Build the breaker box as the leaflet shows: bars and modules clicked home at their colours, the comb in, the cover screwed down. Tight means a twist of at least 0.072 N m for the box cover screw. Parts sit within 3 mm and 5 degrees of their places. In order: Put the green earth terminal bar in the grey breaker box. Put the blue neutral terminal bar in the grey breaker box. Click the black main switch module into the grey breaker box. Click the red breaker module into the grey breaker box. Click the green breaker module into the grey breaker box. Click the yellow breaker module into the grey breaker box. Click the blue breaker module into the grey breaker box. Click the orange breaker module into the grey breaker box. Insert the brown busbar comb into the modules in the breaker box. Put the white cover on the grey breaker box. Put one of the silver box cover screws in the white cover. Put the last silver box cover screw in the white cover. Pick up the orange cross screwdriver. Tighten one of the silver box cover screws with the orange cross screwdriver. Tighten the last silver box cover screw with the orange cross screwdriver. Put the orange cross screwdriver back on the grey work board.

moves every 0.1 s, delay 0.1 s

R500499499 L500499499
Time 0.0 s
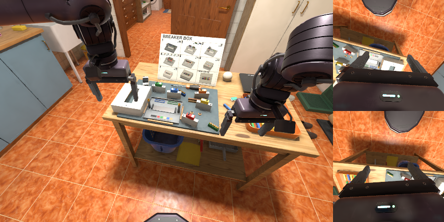C548 R559597310500600500400500502110e606504254 L460583336500600500400500502110e408510283

R500496499 L500496499
R500489499e499490502 L499490498e501491501
R499482499e499481503 L499482498e501482501
R499478498e499478503 L500477499e502478502
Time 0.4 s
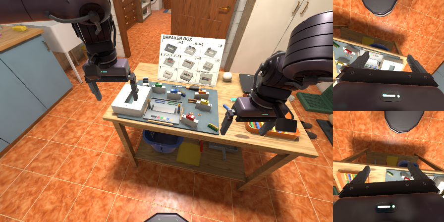C548 R559596310500600500400500502110e606505253 L460582335500600500400500502110e408511282

R500479498e499479502 L500478499e502480502
R500483499e499481503 L500483499e501483503
R500491499e499489504 L500492499e501490502
hold
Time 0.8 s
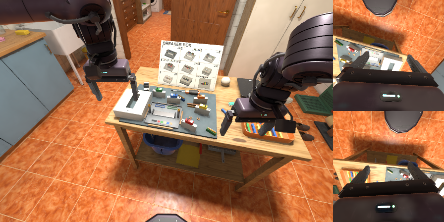C548 R559597310500600500400500502110e606504254 L460584336500600500400500502110e408510283

hold
hold
hold
hold
B503502499
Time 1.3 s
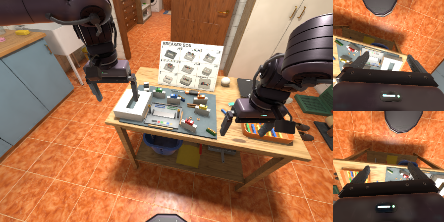C548 R559597310500600500400500502110e606504254 L460583336500600500400500502110e408510283

B509505496
B517509493
B525513490
B532517487
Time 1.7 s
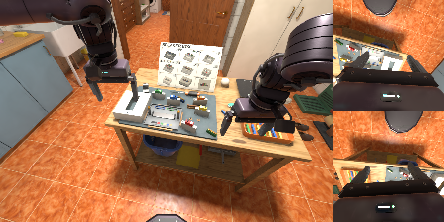C547 R559597311500600500400500502110e604504257 L460583336500600500400500502110e407510287

B537520484
B542522482
L499498497 B546524481
B549525480
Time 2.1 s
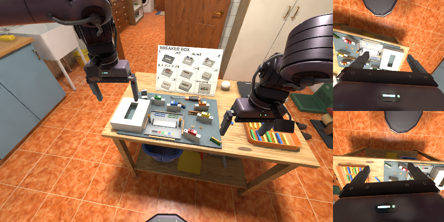C548 R559597310500600500400500502110e605504256 L460583336500600500400500502110e407510287

B549525480
B549525480
B549525480
B546524480
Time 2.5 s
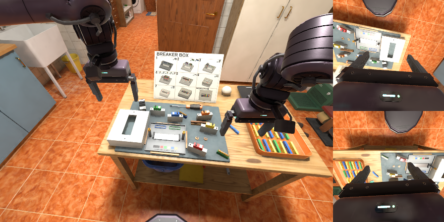C548 R559597310500600500400500502110e605504255 L460583336500600500400500502110e407510286

B542523482
B538520484
B532517487
R501499498 B525513490
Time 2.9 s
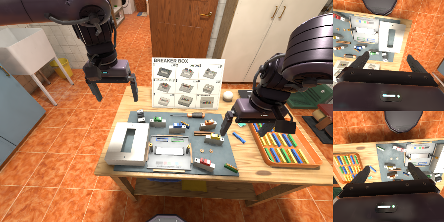C548 R559597309500600500400500502110e607504252 L460583335500600500400500502110e408510282

B518510492
B511506495
hold
hold
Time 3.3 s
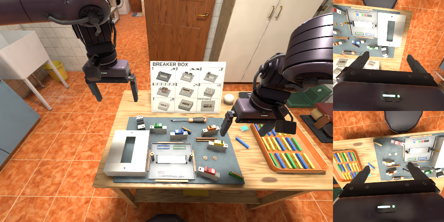C548 R559596309500600500400500502110e607504252 L460583335500600500400500502110e408510281

B500500500
hold
hold
hold
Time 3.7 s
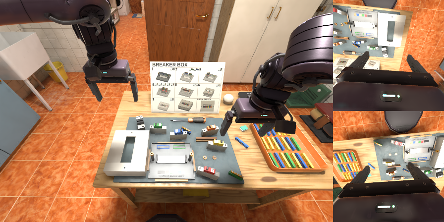C548 R559597310500600500400500502110e606504254 L460583336500600500400500502110e408510283

hold
hold
hold
hold
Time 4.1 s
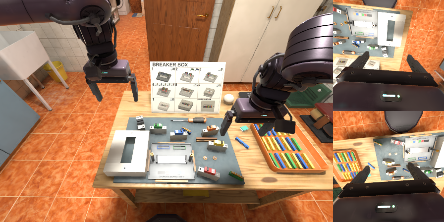C548 R559597310500600500400500502110e606504253 L460583335500600500400500502110e408510282

L499499498
L499499498
hold
L500499498
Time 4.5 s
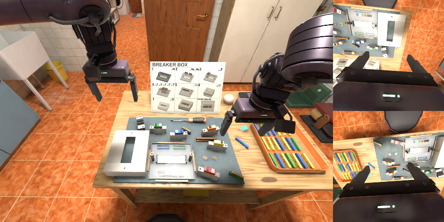C548 R559597310500600500400500502110e606504253 L460583335500600500400500502110e408510282

hold
hold
hold
hold
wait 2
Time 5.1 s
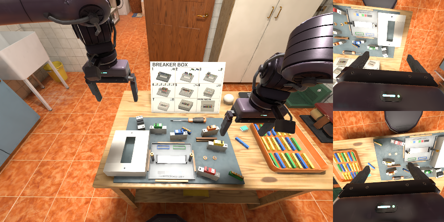C548 R559597310500600500400500502110e606504254 L460583335500600500400500502110e408510282

R501499499
R503498499501499500500
R506497499501498500500
R508497499501498500500
R510497500502497500500e501499494
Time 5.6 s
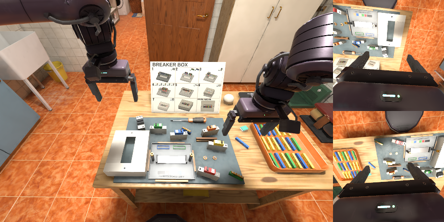C548 R562596310500600501400500500110e607504252 L460583335500600500400500502110e408510282

R513496500502496500500e501498491
R515495499502496500500e503500489
R516495499502495500500e504501488
R517495498503494500500e505502487
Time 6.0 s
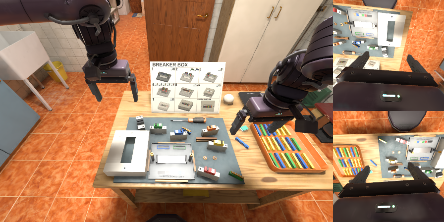C548 R569594310499600505400500492110e609505246 L460583335500600500400500502110e408510282

R519494498503494500500e506503485
R520495497503493500500e506504484
R520496496503492500500e507505483
R520496494503491500500e507507482
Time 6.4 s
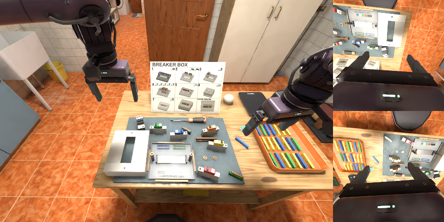C548 R577592309498600509402500482110e613507237 L460583335500600500400500502110e408510282

R519497493503489501500e508508481
R518499493504488501500e508510481
R516501493504488501500
R514502492503486502500
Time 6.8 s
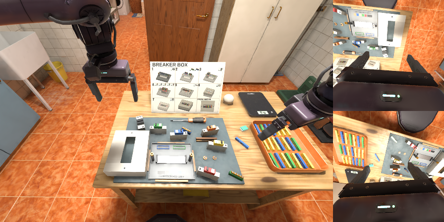C548 R585592307494599513406499465110e617512228 L460583335500600500400500502110e408510283

R512503492504485502500
R510505491505484502500e510520484
R506507491505482502500e511523486
R502509492505480503500e510524490
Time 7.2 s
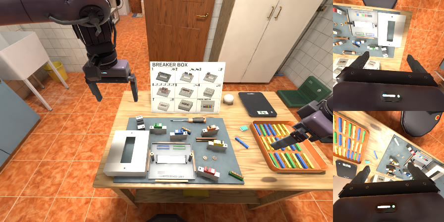C548 R590595304486597518418499442110e621521219 L460583335500600500400500502110e408510283

R499510493505478503500e510525492
R496511494506477502500e509526495
R492511495507476502500e509527497
R488511496508474502500e509528500
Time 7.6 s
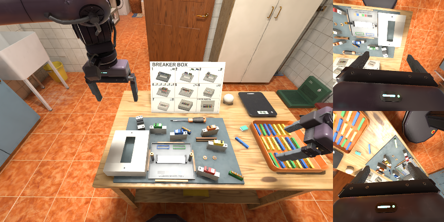C548 R588599302475595520444502417110e625532215 L460583335500600500400500502110e408510283

R485511497508472502500e509527504
R482511498509471501500e508527508
R480511499510470501500e507527510
R478510499510469500500e506524514
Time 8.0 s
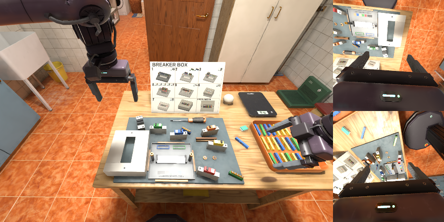C548 R580606301463591518490516402110e628544217 L460583335500600500400500502110e408510283

R478508499511468499500e505520515
R477507499511467499500e505518518
R477507499511467498500e505517520
R478506499512467497500e504514521
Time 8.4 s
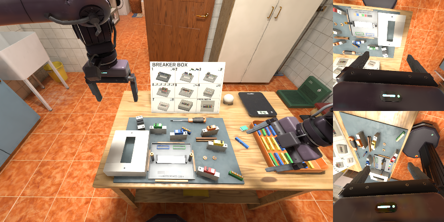C548 R571608302457589514533530411110e630552224 L460582335500600500400500502110e408510283

R479505498512467497500e502510521
R481504498512467497500e501506521
R484505496512467496500
R486504496512467495500
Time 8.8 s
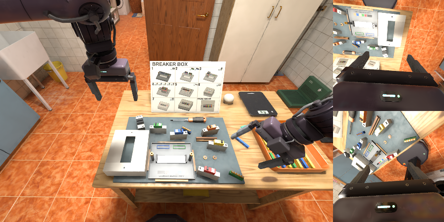C548 R563610301457590508573540445110e631554231 L460582335500600500400500502110e408509282

R489503496511468494500e499498522
R492503497510469493500e498498521
R495503497509470493500e498498520
R497503497509471493500e498497517
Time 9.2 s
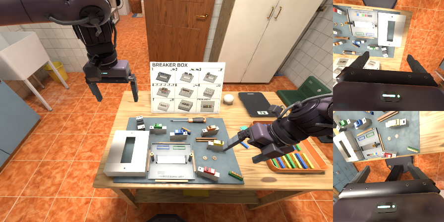C548 R560614300464593502593536498110e631555240 L460583335500600500400500502110e408510283

R500502496508472493500e498484513 Le501500500
R503502496507474492500e498482512
R507501496508471491500e496478511
R510500497508469490500e496478511
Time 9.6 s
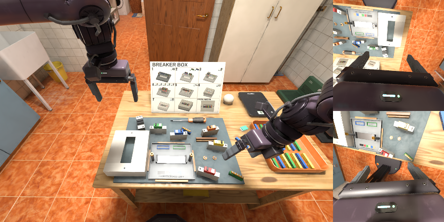C548 R562614299474597500590524537110e630550244 L460583335500600500400500502110e408510282

R511500498506473491500e495480510
R510500497504479492500e496484507
R511499498503482493500e496486506
R511499498502483493500e498487505
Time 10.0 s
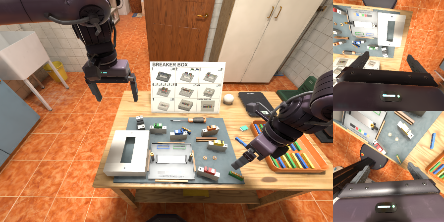C548 R567614298486599499575511565110e629543247 L460583335500600500400500502110e408510282

R511498498502485494500e496487504
R510498498502487494500e497487502
R510498498502488494500e497488502
R509498498501489495500e497489502
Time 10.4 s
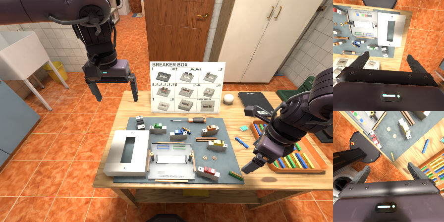C548 R571614298494600500562504578110e627538247 L460583335500600500400500502110e408509282

R508498498500491496500e498491501
R507498498500493497500e497492501
R505498498500495497500e498492501
R504498498501496498500e497494501
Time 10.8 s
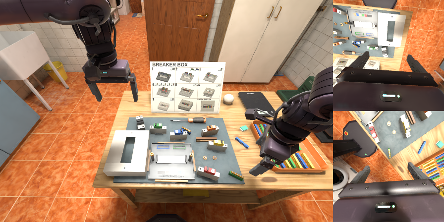C548 R575613298499600500552501585110e627535247 L460583335500600500400500502110e408509282

Re498496500
R500499499500499499500
R500499499
hold
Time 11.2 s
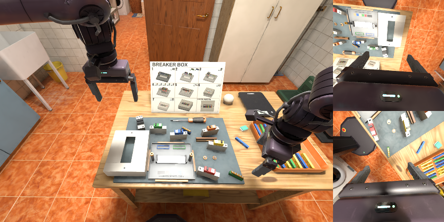C548 R575613298500600500551500586110e626534247 L460583335500600500400500502110e408509282

hold
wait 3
R499499498
R499498497
hold
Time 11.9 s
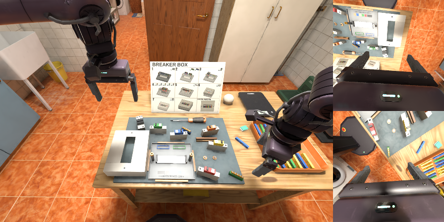C548 R575613297500600500551500586110e627534246 L460583335500600500400500502110e408509282

R499499499
hold
R499500499500500500460 L499500499
R499506498500500500460 L496505500500502500500e501499500
R499514498500500500460e502509505 L492513501500504500500e500497498
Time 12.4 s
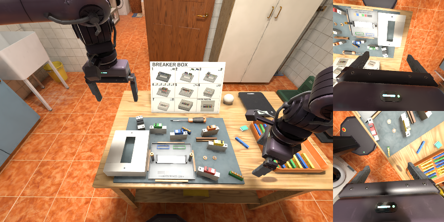C548 R575614297500600500551500586110e627534247 L460584335500600500400500503110e408509282

R499526499e502515508 L486524503500508500500e497500498
R500538500500500500460e502519510 L480533505500511500500e492508501
R499545500500500500460e502521511 L476539507500513500500e488515505
R499547499501500500460e501521511 L475542507501514499500e488517506
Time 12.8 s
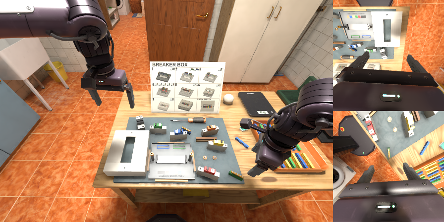C548 R575630297500600499551501586062e627543251 L452597338500600499402500519110e404512282

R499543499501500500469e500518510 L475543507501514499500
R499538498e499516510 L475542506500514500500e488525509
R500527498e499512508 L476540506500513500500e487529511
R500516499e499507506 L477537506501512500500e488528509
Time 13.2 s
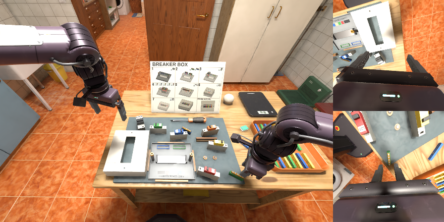C548 R575647297500600499551500586031e628550254 L442616341500600499408501539110e399522285

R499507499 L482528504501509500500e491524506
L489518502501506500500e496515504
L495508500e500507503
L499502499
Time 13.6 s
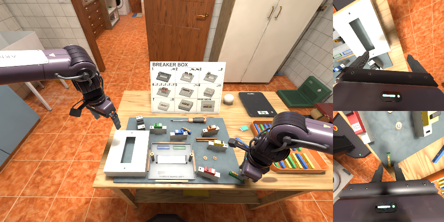C548 R575649297500600500551500586031e628551254 L437625343500600500412500548110e396529286

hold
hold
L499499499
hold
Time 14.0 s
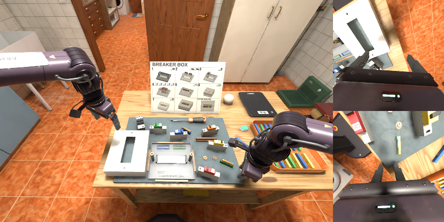C548 R575649297500600500551500586031e628551254 L436626343500600500412500548110e395529286

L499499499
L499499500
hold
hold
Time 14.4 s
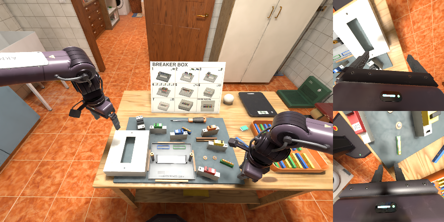C548 R575649297500600500551500586031e628551254 L436625344500600500412500548110e395529286

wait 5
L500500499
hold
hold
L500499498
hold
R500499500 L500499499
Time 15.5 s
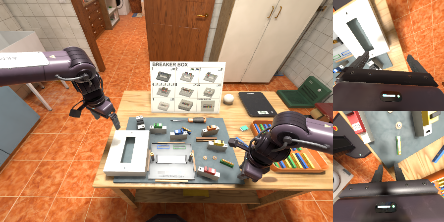C548 R575649297500600500551500586031e628551254 L436626343500600500412500548110e395529286

R498498504
R494498509500499500500
R490497517e492498522
R487496523500498500500
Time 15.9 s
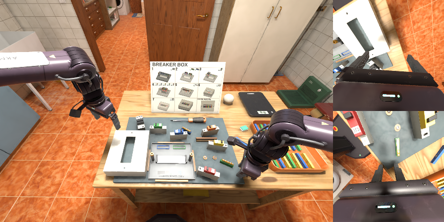C548 R573648302500600500550500587031e626550260 L436625344500600500412500548110e395529286

R487498522
R490500519501498500500
R494502511
R497502504
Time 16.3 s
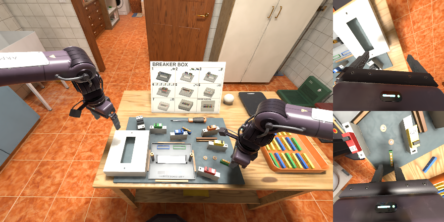C548 R569648310500600500548500588031e622549268 L436625343500600500412500548110e396529286

hold
R500500500
hold
hold
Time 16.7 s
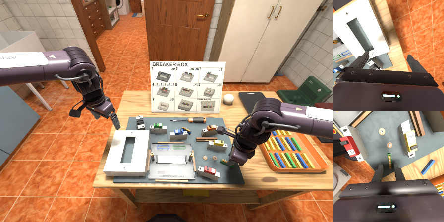C548 R568649310500600500548500588031e621549269 L436625343500600500412500548110e395529286

hold
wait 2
R500502499
R500506499
R500512500
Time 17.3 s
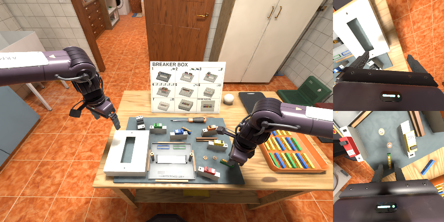C548 R568650310500600500548500588031e621549269 L436625343500600500412500548110e395529286

R501516501
R501518501499499499500
R501517500
R501513500e499510503
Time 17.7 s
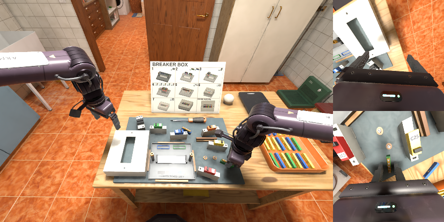C548 R569658311501600499547500588031e620552272 L436625343500600500412500548110e395529286

R500508500e501510500
R500503499
hold
hold
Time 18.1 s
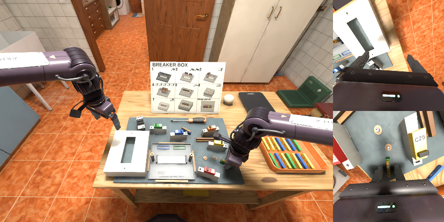C548 R569661311501600499547500588031e620555272 L436626343500600500412500548110e395530286

R500499499500500500468
hold
hold
hold
hold
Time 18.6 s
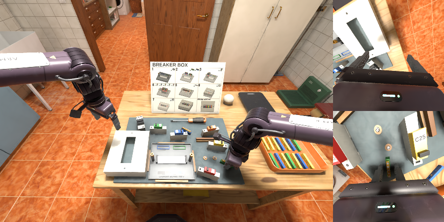C548 R569661311501600499547500588023e620555272 L436626343500600500412500548110e395530286

hold
hold
hold
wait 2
R499495499 L500500499500503500500
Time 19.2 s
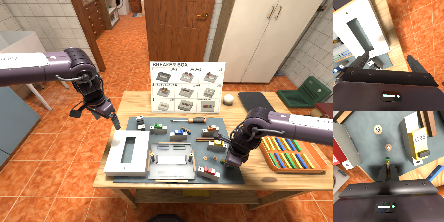C548 R569661311501600499547500588011e620555272 L436626343500600500412500548110e395530286

R497490500501499500500 L500500499500507500500
R489485503501497500500 L499499498500512500500e502504503
R480483506500495500500 L499499498500515500500e499507502
R468485511500493500500 L499500499500517500500
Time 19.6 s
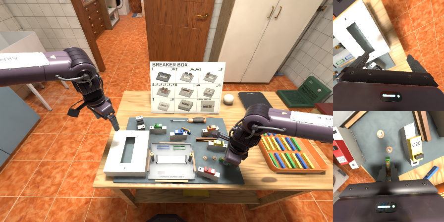C548 R562654314500600500542500591011e618553275 L436626343500600500424500565110e395531286

R459490514499490500500 L499500500500518500500
R454494516500489500500e466495537 L500499500500519500500
R453495516500489500500e461496536 L500499499500518500500
R453495515500489500500e461497532 L500499498500518500500
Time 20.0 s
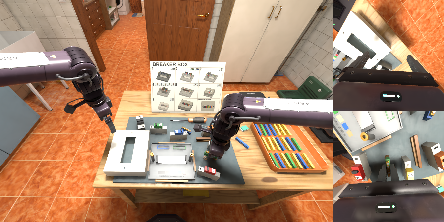C548 R545651320501600499528500596011e604551290 L436626343500600500442500582110e396530286

R454496515500488501500 L500499498500517500500
R454496515501488501500 L500499498500512500500
R455497515501489500500 L500499499501508501500e501504502
R462501513500491500500
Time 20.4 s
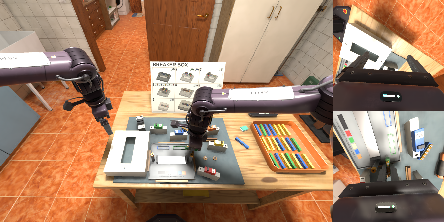C548 R525650327501600500511500599011e586551301 L436626343500600500460500591110e396529286

R471504510500493500500 L501500498500501500500
R483506506501496500500
R493506502501498501500
hold
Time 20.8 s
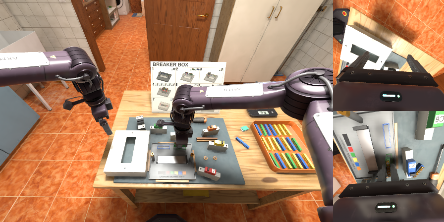C548 R516653331501600500503500600011e578553304 L437626343500600500461500592110e396530286

L501498499
R501500499
hold
hold
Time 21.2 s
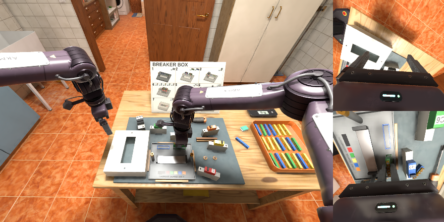C548 R516653331500600500503500600011e578553304 L436626343500600500461500592110e396529286

hold
R502499499
L502499498
hold
hold
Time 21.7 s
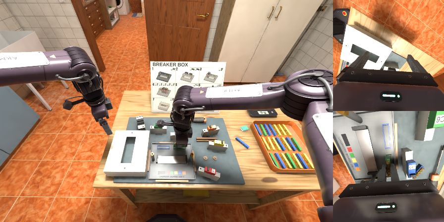C548 R516653331500600500503500600011e578553304 L437626343500600500460500592110e396530286

L501499499
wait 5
R501502499498500500500
R502505500496500501500
R502508500495499502500
